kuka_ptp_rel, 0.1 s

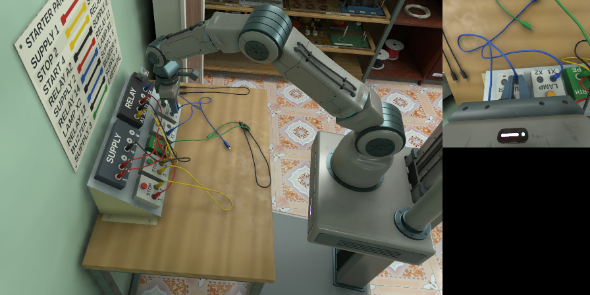R joints 0 52 -20 76 15 60 -30, 641 -135 893, -11 -3 -99, -15 99 -1, 10. Torso joints 534. Base. Camera 366 653 1692, 9 -63 -77, -98 -20 6

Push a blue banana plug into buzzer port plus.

PTP_REL {A1 0.02, A2 0.36, A3 0.06, A4 -0.33, A5 0.04, A6 -0.02, A7 0.09}
GRIP(0.5)
